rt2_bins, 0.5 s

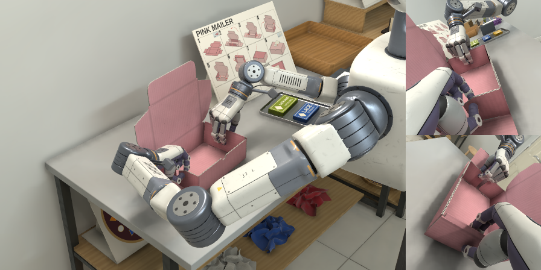R 532 -55 42, 6 13 -99, 11 98 13, 11, tips 18 29 124, 22 55 123, 6 56 123, -10 44 54, -22 42 51. L 518 160 44, -22 -38 -90, -14 92 -35, 0, tips 17 -36 104, 19 -51 109, 6 -45 63, -11 -43 56, -22 -42 51. Base. Camera -240 1121 967, 49 -68 -54, -81 -59 0

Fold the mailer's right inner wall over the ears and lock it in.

0 128 128 123 119 128 129 255 127 127 129 128 128 128 128 128 128 128 128 128 128 128 128 128 128 128 128 128 128 255 128 128 128 128 128 128 128 128 128 128 128 128 128 128 128 128 128 128
